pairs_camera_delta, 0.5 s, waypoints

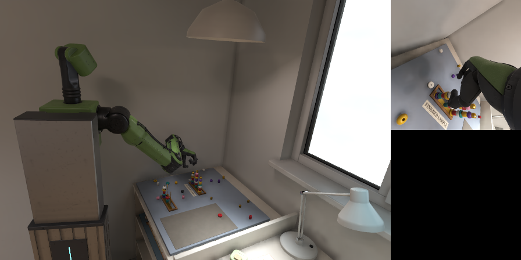R -28 242 1528, 21 98 0, 80 -17 58, 20, tips 17 22 106, 17 72 108, 6 43 74, -10 40 66. Base. Camera 1624, 7 -94 -33

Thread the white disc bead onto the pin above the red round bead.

position x=-3 y=+79 z=+32 rotation rx=+0.1 ry=-1.5 rz=-0.8 grip=+1 thumb thumb_x=+0 thumb_y=+0 thumb_z=+0 index index_x=+0 index_y=+0 index_z=+0 middle middle_x=+0 middle_y=+1 middle_z=+0 ring ring_x=+0 ring_y=+0 ring_z=-1 | base forward=+0 left=+0 turn_left=+0.0
